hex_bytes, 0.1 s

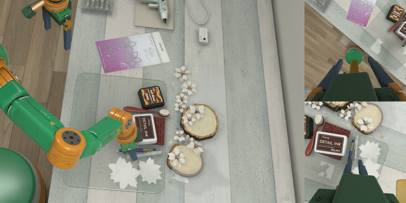R 121 1318 597, 25 97 4, 21 -1 -98, 19. L -123 1139 872, 0 100 0, 68 0 -73, 80. Camera 1358, 12 86 51, 99 -13 0

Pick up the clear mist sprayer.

7F780081F800800800C3E800800800800800800000
